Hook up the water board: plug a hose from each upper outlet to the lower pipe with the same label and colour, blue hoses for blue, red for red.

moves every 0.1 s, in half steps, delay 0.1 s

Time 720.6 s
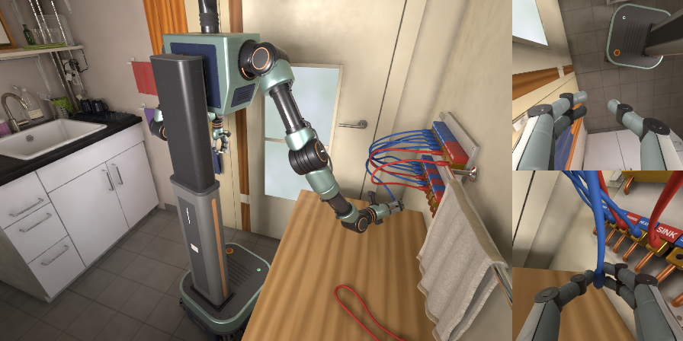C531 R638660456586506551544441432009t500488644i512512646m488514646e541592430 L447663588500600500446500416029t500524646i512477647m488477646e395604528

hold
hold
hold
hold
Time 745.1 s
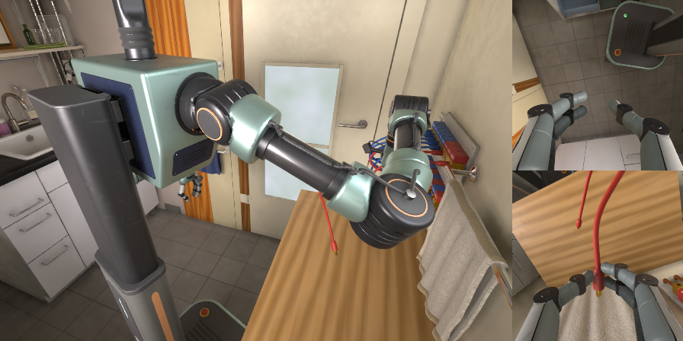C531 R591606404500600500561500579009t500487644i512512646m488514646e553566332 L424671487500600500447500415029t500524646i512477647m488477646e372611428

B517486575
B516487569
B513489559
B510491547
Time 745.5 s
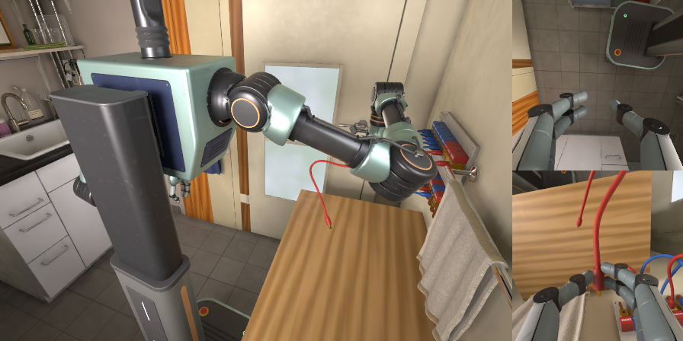C531 R594606443500600499541501591009t500487644i512512646m488514646e575566368 L413671486500600500468500405029t500524646i512477647m488477646e376611415

B508493535
B505496520
hold
hold
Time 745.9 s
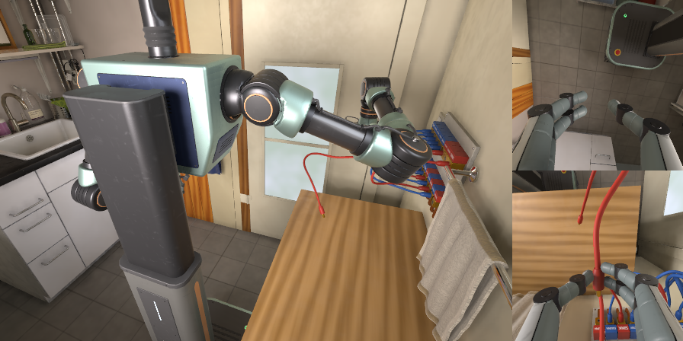C531 R593606455500600499535501594009t500487644i512512646m488514646e580566378 L409671485500600500475500403029t500524646i512477647m488477646e377611412

hold
hold
hold
hold
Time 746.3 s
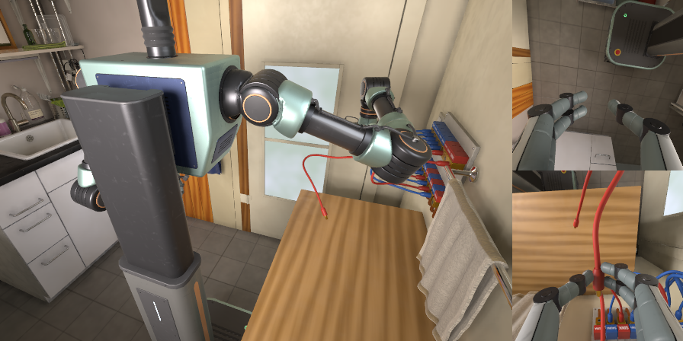C531 R593606454500600500535500594009t500487644i512512646m488514646e580566378 L409671485500600500474500403029t500524646i512477647m488477646e377611412

hold
hold
hold
hold
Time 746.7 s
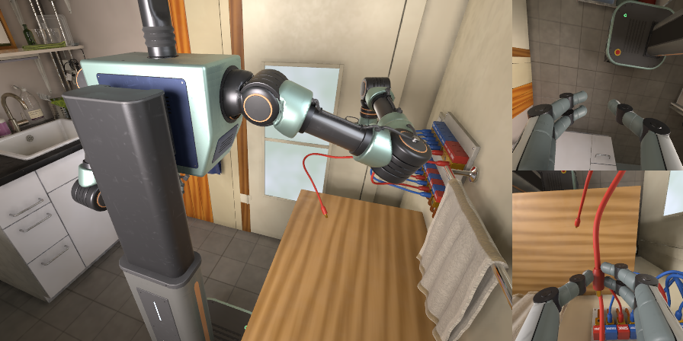C531 R593606454500600500535500594009t500487644i512512646m488514646e580566378 L409671485500600500474500403029t500524646i512477647m488477646e377611412

hold
hold
hold
hold
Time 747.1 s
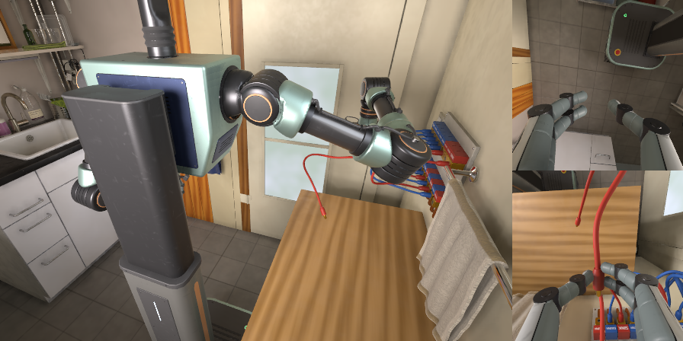C531 R593606454500600500535500594009t500487644i512512646m488514646e580566378 L409671485500600500474500403029t500524646i512477647m488477646e377611412

hold
hold
hold
hold
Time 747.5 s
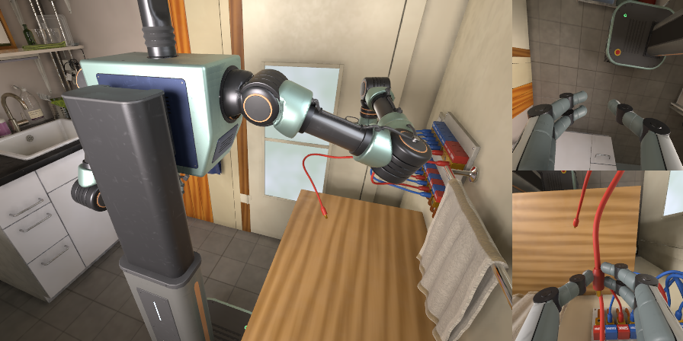C531 R593606454500600500535500594009t500487644i512512646m488514646e580566378 L409671485500600500474500403029t500524646i512477647m488477646e377611412

hold
hold
hold
hold
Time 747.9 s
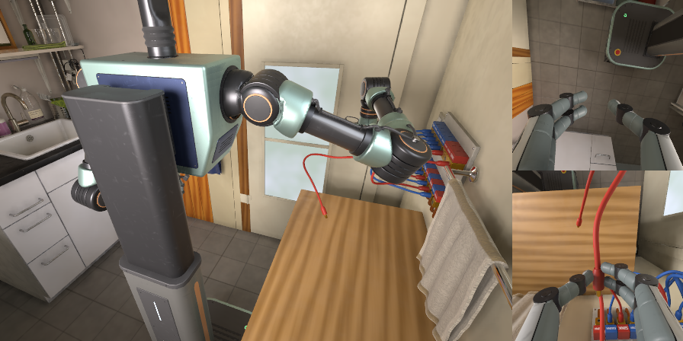C531 R593606454500600500535500594009t500487644i512512646m488514646e580566378 L409671485500600500474500403029t500524646i512477647m488477646e377611412

hold
R519486500
R544474500502500499500
R570462500503500498500
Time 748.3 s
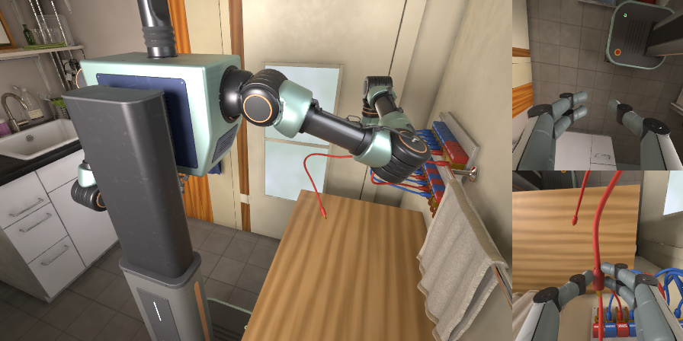C531 R596604454500600500535500594009t500487644i512512646m488514646e580566379 L409671485500600500474500403029t500524646i512477647m488477646e377611412

R587454497505500497500
R596448489507500496500
R601448482508500493500
R606460472507502491500
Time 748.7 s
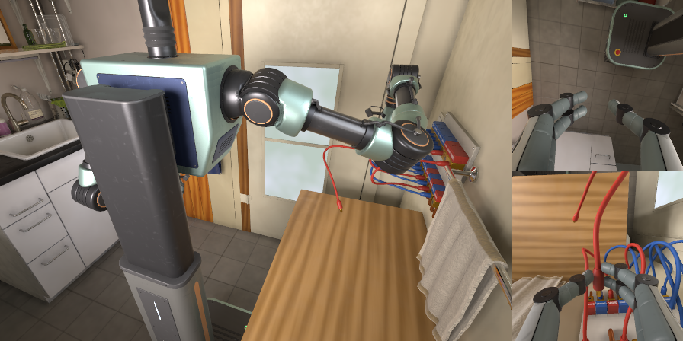C531 R617594453503600504535495594009t500487644i512512646m488514646e582561382 L409671485500600500474500403029t500524646i512477647m488477646e377611412

R604482468
R592506466502502496500
R575526469
R557532471
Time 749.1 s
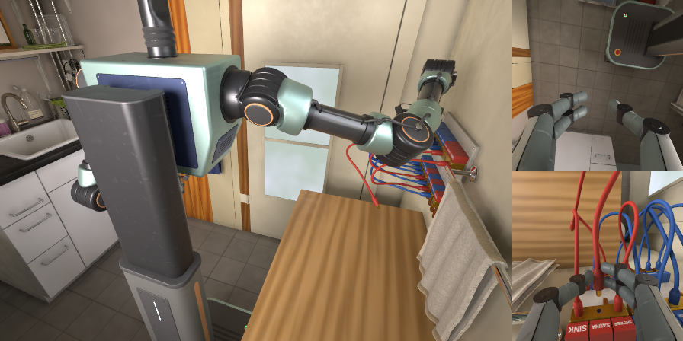C531 R635594447505600507536492593009t500487644i512512646m488514646e583560386 L409671485500600500474500403029t500524646i512477647m488477646e377611412

R536528479497500499500
R518516487
R502504496499500498500t500527484i500477489m500475488
R497496499t500523488i500481492m500479491
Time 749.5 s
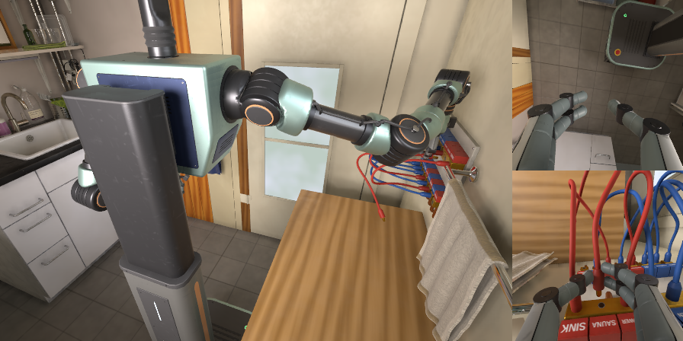C531 R643599443505600505536493593009t500487644i512512646m488514646e583561388 L409671485500600500474500403029t500524646i512477647m488477646e377611412

hold
Ri500481491
hold
R496496498
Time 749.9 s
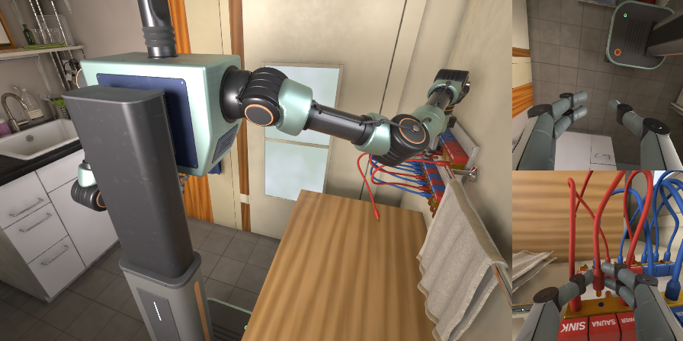C531 R642599443506600505536493593010t500487644i512513646m488515646e583561388 L409671485500600500474500403029t500524646i512477647m488477646e377611412

hold
hold
R496496498
hold
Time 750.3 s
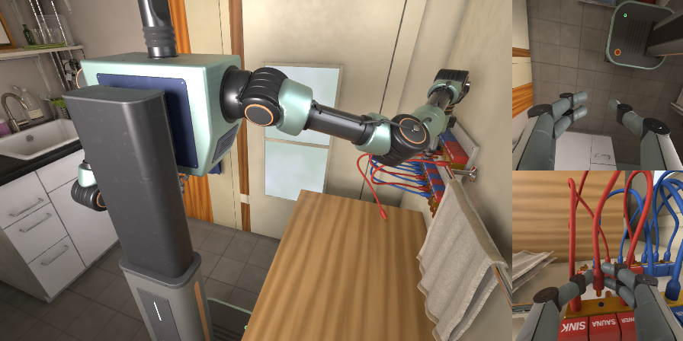C531 R642599443506600505536493593010t500487644i512513646m488515646e583561388 L409671485500600500474500403029t500524646i512477647m488477646e377611412

R496496498
hold
hold
hold
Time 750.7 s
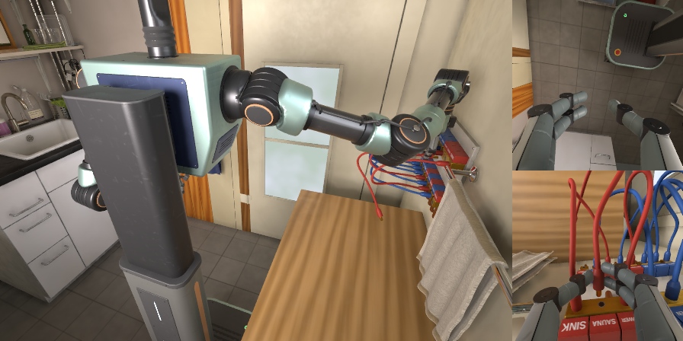C531 R642599443506600505536493593010t500487644i512513646m488515646e583561388 L409671485500600500474500403029t500524646i512477647m488477646e377611412

hold
hold
hold
hold
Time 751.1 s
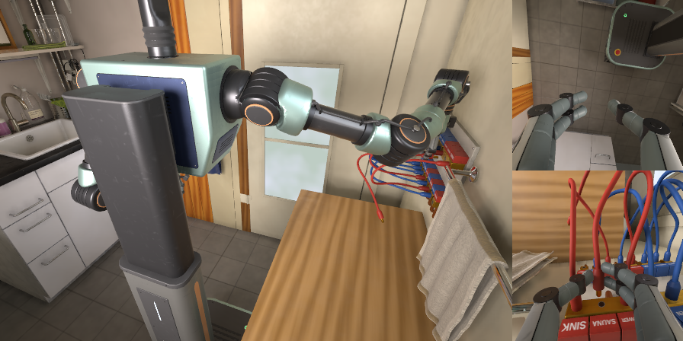C531 R642599443506600505536493593010t500487644i512513646m488515646e583561388 L409671485500600500474500403029t500524646i512477647m488477646e377611412

hold
hold
hold
hold
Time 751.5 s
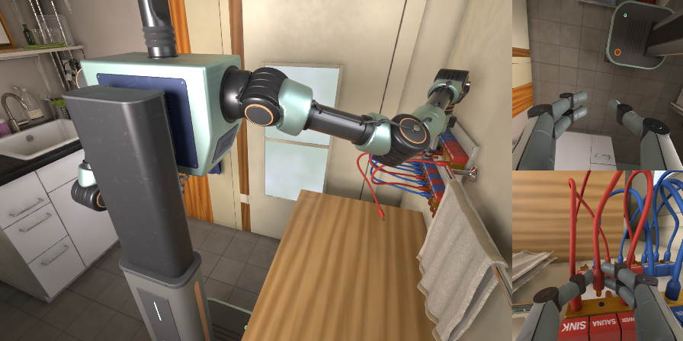C531 R642599443505600505536493593010t500487644i512513646m488515646e583561388 L409671485500600500474500403029t500524646i512477647m488477646e377611412

hold
hold
R505496497500498500500
R511496496
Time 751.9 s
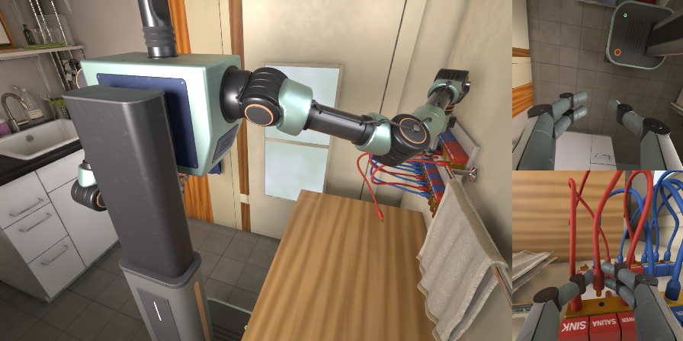C531 R643599443506600505536493593010t500487644i512513646m488515646e583561388 L409671485500600500474500403029t500524646i512477647m488477646e377611412

R516496495500496500500
R516498495
R513498495
R512496493
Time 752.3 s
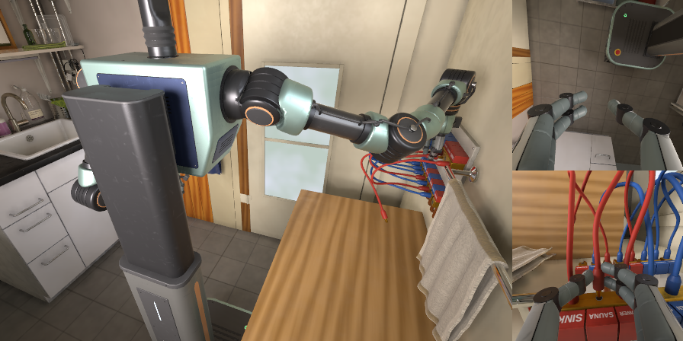C531 R646599442505600505534493594010t500487644i512513646m488515646e583561391 L409671485500600500474500403029t500524646i512477647m488477646e377611412

R512496493499500498500
R512496493t500526485i500478489m500476489
R517498490500500496500t500529482i500476487m500474487
R523496488499500494500t500532479i500473485m500471485
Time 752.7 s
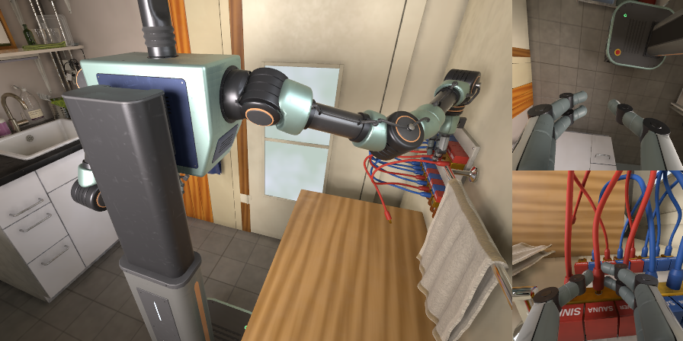C531 R649599441505600505534493594010t500487644i512513646m488514646e583561394 L409671485500600500474500403029t500524646i512477647m488477646e377611412

R525496487i500473486
R525496487499502494500
R529498485499502494500
R532498483
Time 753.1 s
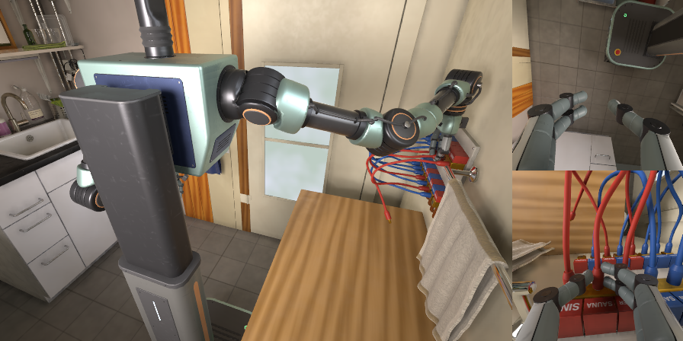C531 R651599441508600504534493594009t500487644i512512646m488514646e583561396 L408671485500600500474500403029t500524646i512477647m488477646e377611412

R527498486
hold
R514496492501502497500
R502496496502500499500
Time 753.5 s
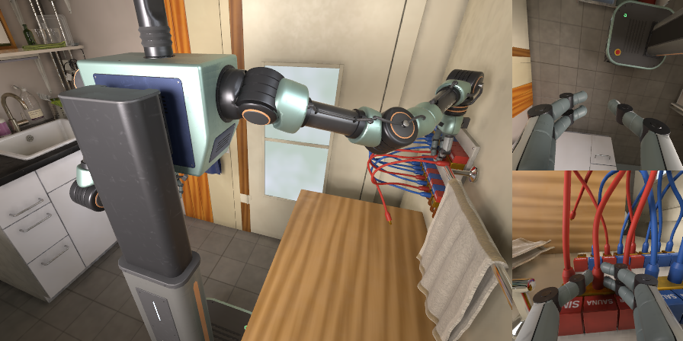C531 R651599440507600504533494594009t500487644i512512646m488514646e583560397 L408671485500600500474500403029t500524646i512477647m488477646e377612412

R496496498502500503500
R490494499
R490494499
R490494499
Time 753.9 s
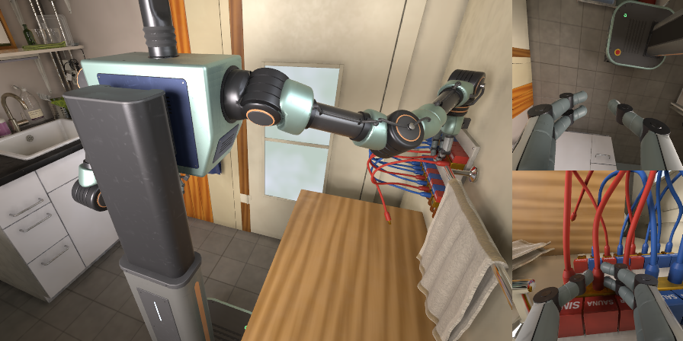C531 R651599440506600505534493594009t500487644i512512646m488514646e583560395 L410671485500600500474500403029t500524646i512477647m488477646e377611412

hold
R490494499501500502500
hold
hold
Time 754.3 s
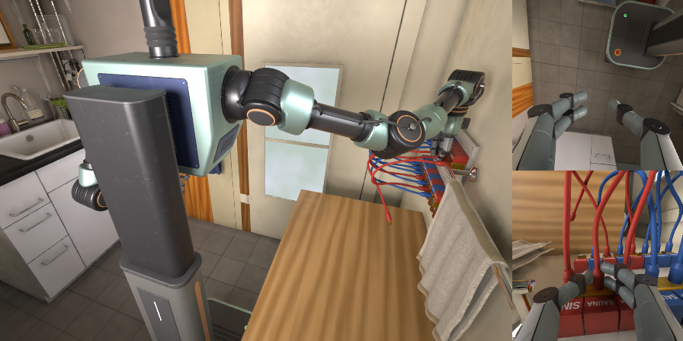C531 R651599440506600505534493594009t500487644i512512646m488514646e583560394 L409671485500600500474500403029t500524646i512477647m488477646e377611412

R495494499t500531480i500474486m500472486
R496494498t500522487i500483491m500481490
R496494498t500503498i500500498m500498498
Rt500488501i500512500m500510500
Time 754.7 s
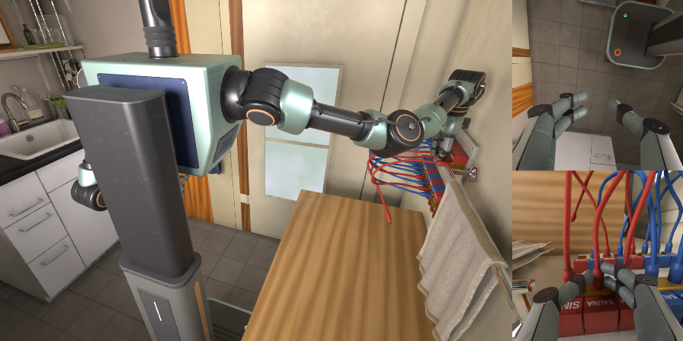C531 R651599440505600505534493594011t500486644i512513646m488515646e583560395 L409671485500600500474500403029t500524646i512477647m488477646e377611412

Rt500486502i500514501m500512501
Rt500485501i500513501m500512500
R496494498t500493501i500506501m500506500
R496492498t500494501
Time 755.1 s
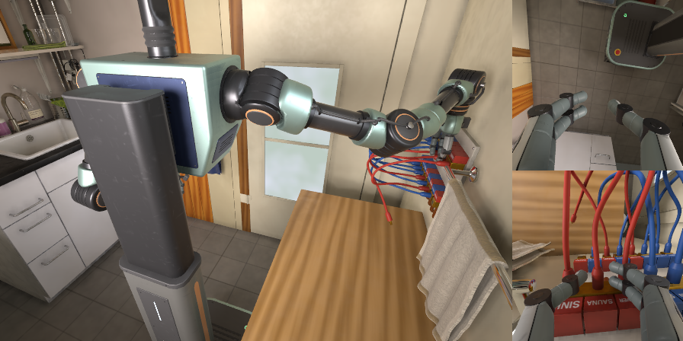C531 R651598441505600505534493594031t500476644i512526646m488524646e583560396 L409671485500600500474500403029t500524646i512477647m488477646e377611412

R495482496t500494501
R494474494t500494501m500502501
R492464495t500495501m500500501
R491458496499498498500t500499501
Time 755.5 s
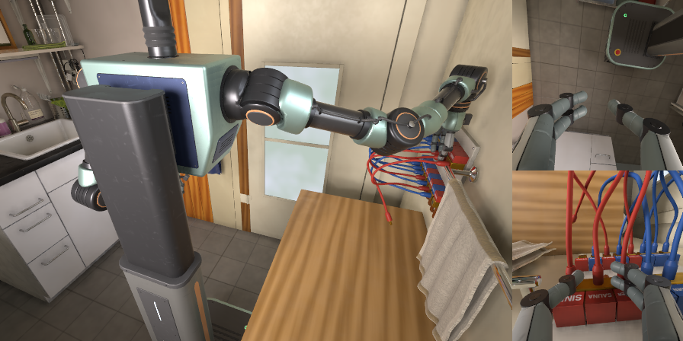C531 R651595440505600505534493594039t500471645i512526647m488527647e583559396 L409671485500600500474500403029t500524646i512477647m488477646e377611412

R493456500492490491500t500502500m500499500
R494456501484480481500t500503500
R496464505475468473500
R498474504469460467500
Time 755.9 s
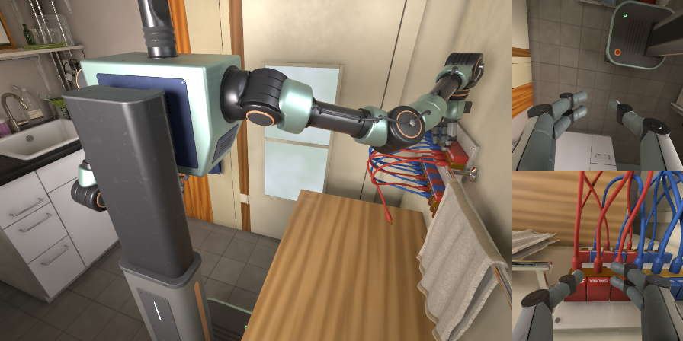C531 R650587440514599499524498597037t500472646i512526647m488526647e584558396 L409671485500600500474500403029t500524646i512477647m488477646e377611412

R495484508465456465500
R493486509462456464500
R488488512461456465500
R484488512462456467500
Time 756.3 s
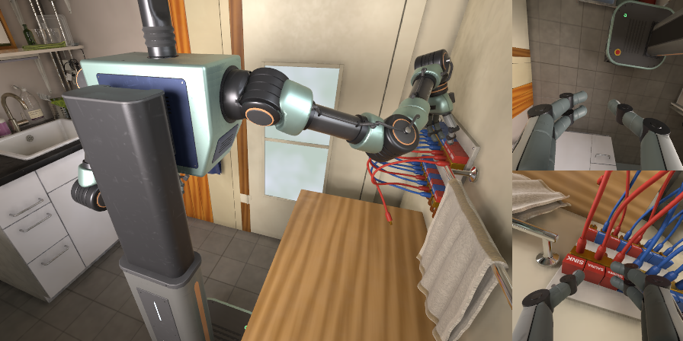C531 R650583442544588481493524597036t500473646i512526647m488526647e581565396 L409671485500600500474500403029t500524646i512477647m488477646e377611412

R477490516460456468500
R474490518460456468500
R467490519460456468500
R460490519458458469500
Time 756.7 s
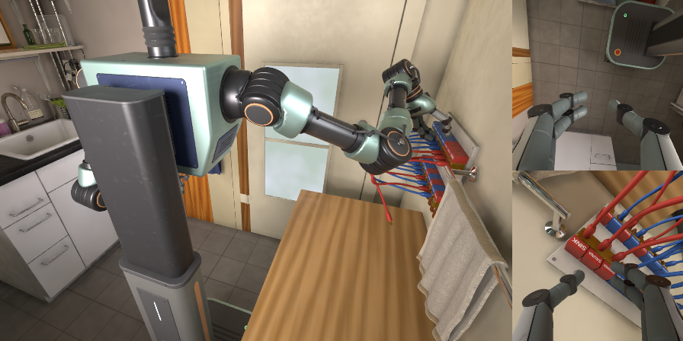C531 R646581446569568477473554579036t500473646i512526647m488526647e578573392 L409671485500600500474500403029t500524646i512477647m488477646e377611412

R452492517459460471500
R445494517457458470500
R440496512456460468500
R432500508456462468500
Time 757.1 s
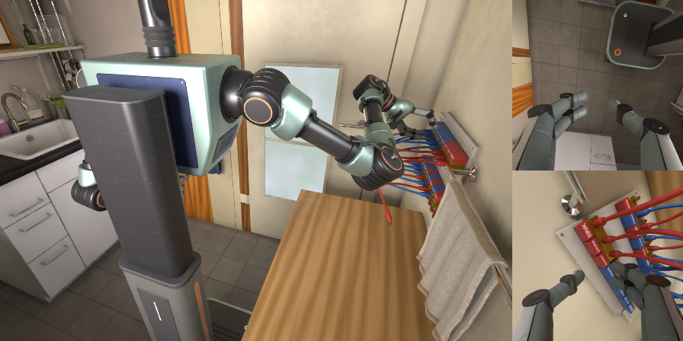C531 R638579449586548481468578553036t500473646i512526647m488526647e574579389 L409671485500600500474500403029t500524646i512477647m488477646e377611412

R429506498453466468500
R427512487448470468500
R430526472445478470500
R438542458443486471500
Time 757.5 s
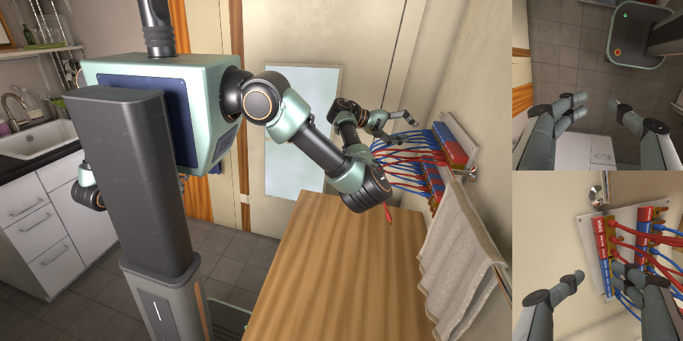C531 R624581449597522491479597515036t500473646i512526647m488526647e566589380 L409671485500600500474500403029t500524646i512477647m488477646e377611412

R450564444441492472500
R463580434441498475500
R470594427439500476500
R472602426440498477500
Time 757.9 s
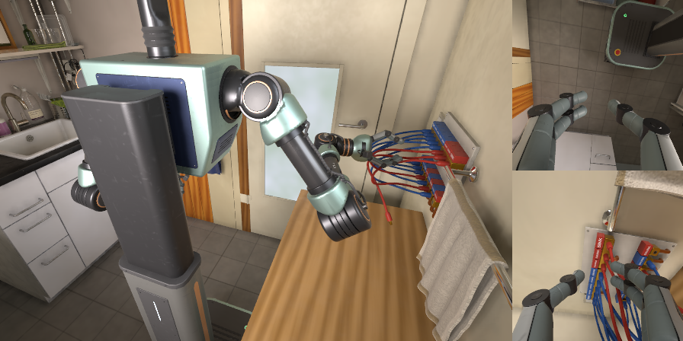C531 R614595437600500491497596473036t500473646i512526647m488526647e551598366 L409671485500600500474500403029t500524646i512477647m488477646e377612412

R471606431439490480500
R468600438441482484500
R470592446441476486500
R473580455441472491500
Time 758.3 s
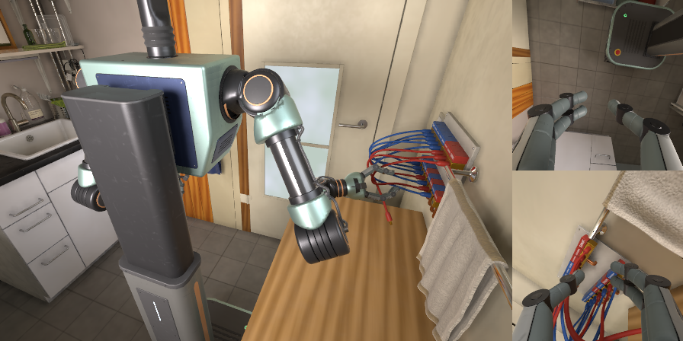C531 R608618423599484506516571432036t500473646i512526647m488526647e533598348 L409671485500600500474500403029t500524646i512477647m488477646e377612412

R479572464441470495500
R484562470441470498500
R490554476441470498500
R494548478440470496500
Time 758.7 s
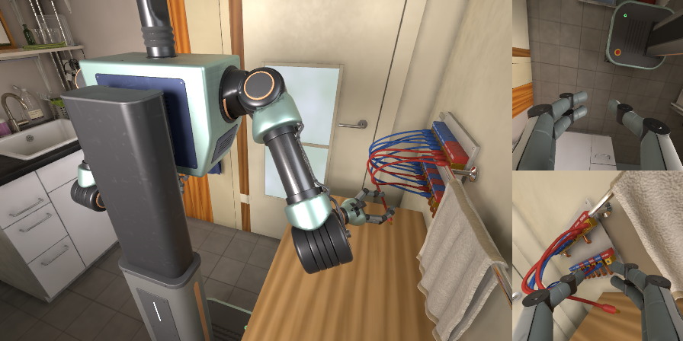C531 R604631417595489530532541415036t500473646i512526647m488526647e532592340 L409671485500600500474500403029t500524646i512477647m488477646e377612412

R496542481440472496500
R498538485440472494500
R497536488440472494500
R497536488439470492500
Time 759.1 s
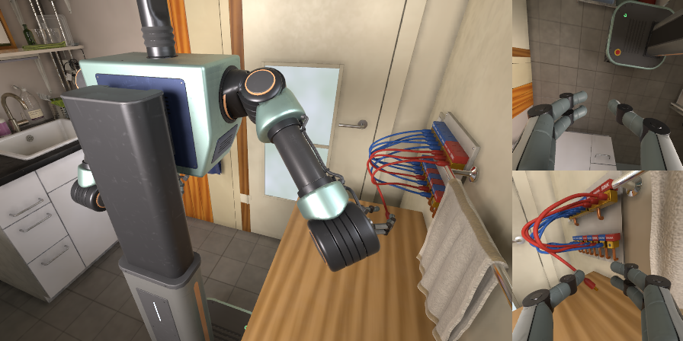C531 R603642414585506553553497415036t500473646i512526647m488526647e540578333 L409671485500600500474500403029t500524646i512477647m488477646e377611412

R497534490441470491500
R498534492444470492500
R498532497448470491500
R500528500455472492500
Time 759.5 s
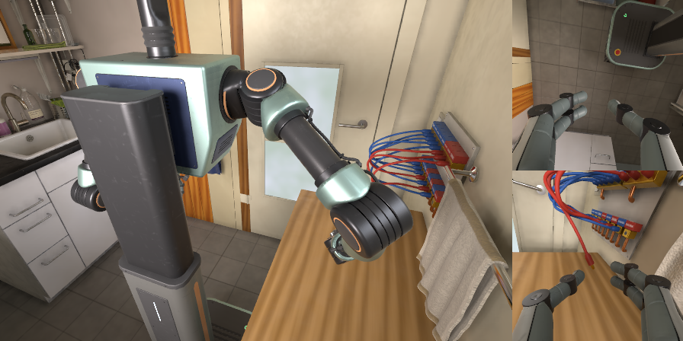C531 R603649412573525564568463437036t500473646i512526647m488526647e549569332 L409671485500600500474500403029t500524646i512477647m488477646e377611412

R505524504465478493500
R507518508475484494500
R504510507486490497500
hold
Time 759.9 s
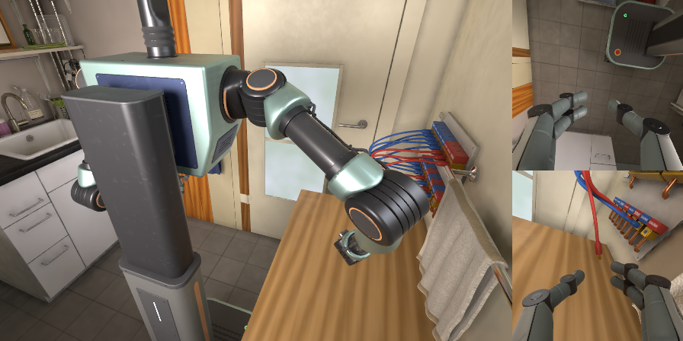C531 R604654413566534567573449454036t500473646i512526647m488526647e553566334 L409671485500600500474500403029t500524646i512477647m488477646e377612412

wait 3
R500498500
R501498502
hold
hold
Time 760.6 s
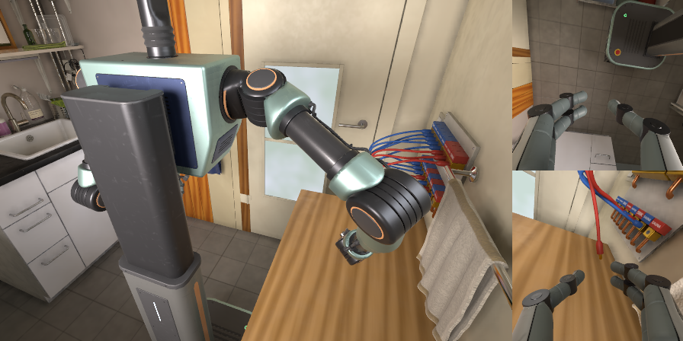C531 R604654414566535567573449455036t500473646i512526647m488526647e554566335 L409671485500600500474500403029t500524646i512477647m488477646e377612412

hold
R498498501508506509500
R498498501519514521500
R498498504531520528500
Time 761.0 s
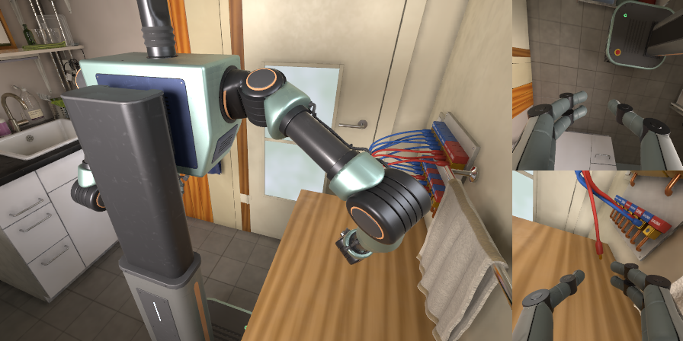C531 R604654414566535567574454451036t500473646i512526647m488526647e554566335 L409671485500600500474500403029t500524646i512477647m488477646e377612412

R498498504538524533500
R498498504541526538500
R499496503542526540500
R499496503544526539500
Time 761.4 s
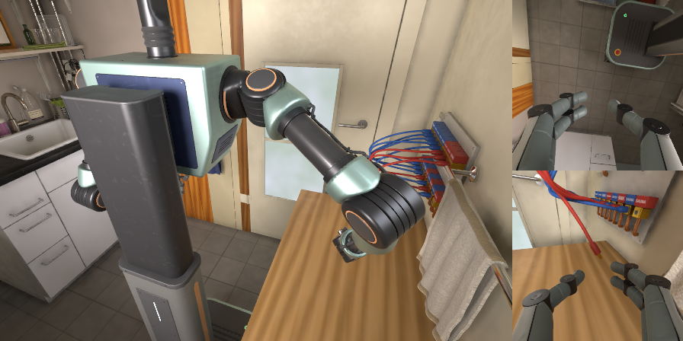C531 R604654414569534564571489430036t500473646i512526647m488526647e552568334 L409671485500600500474500403029t500524646i512477647m488477646e377612412

R499498503546528538500
R499498503546528538500
R498496504547526540500
R498496504546526538500
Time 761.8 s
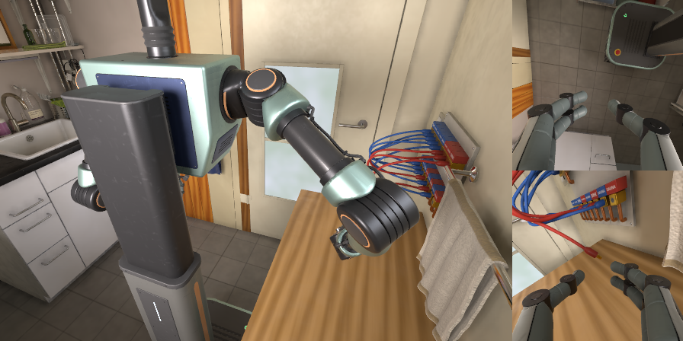C531 R604654415572533561550537422036t500473646i512526647m488526647e550570334 L409671485500600500474500403029t500524646i512477647m488477646e377611412

R499498503546526538500
R500498504548526537500
R499498505548526537500
R499498505548526537500
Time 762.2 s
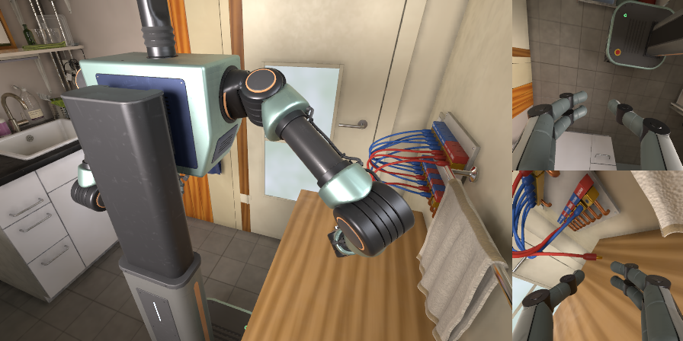C531 R604653416575532558521572434036t500473646i512526647m488526647e549572334 L409671485500600500474500403029t500524646i512477647m488477646e377612412

R499496503549526536500
R500496504549526536500
R499496505549526536500
R499496505551526535500
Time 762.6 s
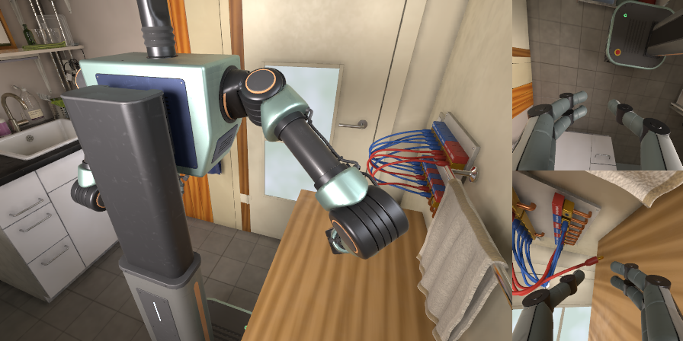C531 R605653416577531556494590458036t500473646i512526647m488526647e548574334 L409671485500600500474500403029t500524646i512477647m488477646e377612412

R500498504550526533500
R500498504550524533500
R500496504550524533500
R499496505550524533500
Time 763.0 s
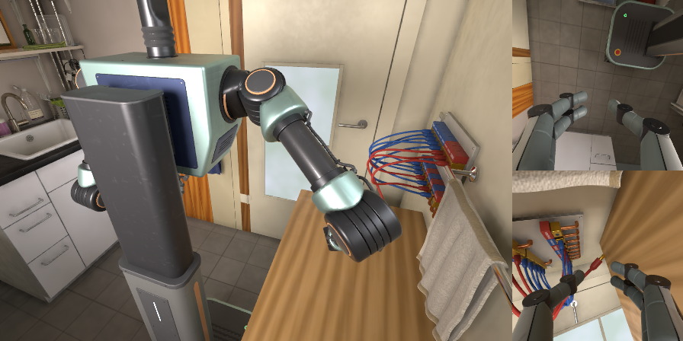C531 R605653418580530552464593501036t500473646i512526647m488526647e546577335 L409671485500600500474500403029t500524646i512477647m488477646e377611412

R499498505552526532500
R499498505553526534500
R500496504552524532500
R500496507553524531500
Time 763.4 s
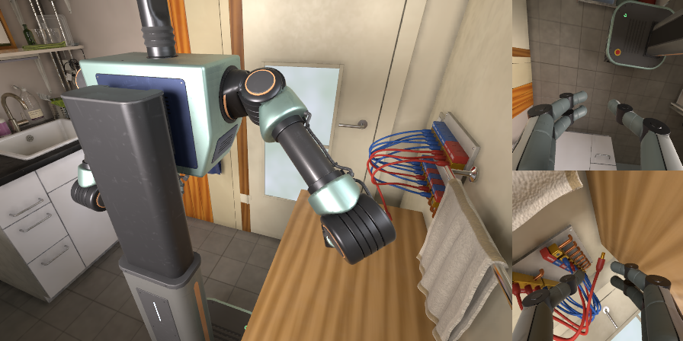C531 R605653418581530549449578536036t500473646i512526647m488526647e544578335 L409671485500600500474500403029t500524646i512477647m488477646e377612412

R500496507553524531500
R499498505553524531500
R499498505552524529500
R499498505552526529500
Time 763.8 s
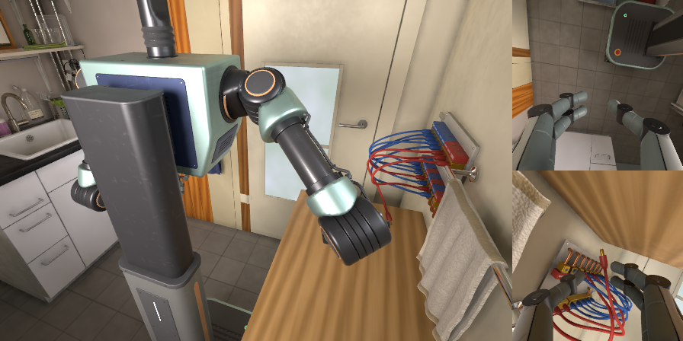C531 R605653420584530546445540573036t500473646i512526647m488526647e543581336 L409671485500600500474500403029t500524646i512477647m488477646e377612412

R499496505552524529500
R499496505552524529500
R499498505554524528500
R500498507554524528500
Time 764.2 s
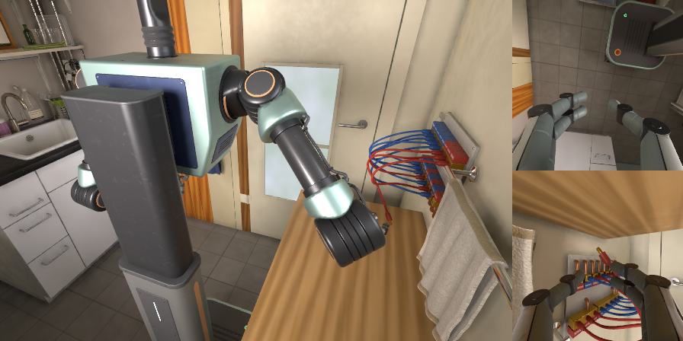C531 R605652421585530543456498590036t500473646i512526647m488526647e542583337 L409671485500600500474500403029t500524646i512477647m488477646e377611412

R500498507554524528500
R498496508553524527500
R497498507555524526500
R500498507555524526500
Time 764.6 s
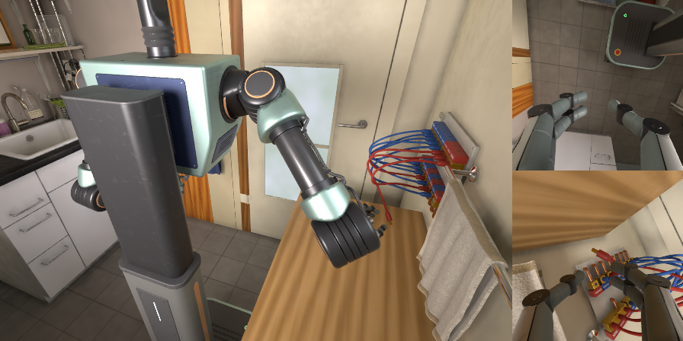C531 R605652422586531540473461588036t500473646i512526647m488526647e541585338 L409671485500600500474500403029t500524646i512477647m488477646e377611412

R500498507556526527500
R500496507555524526500
R498496508555524526500
R498496508555524526500
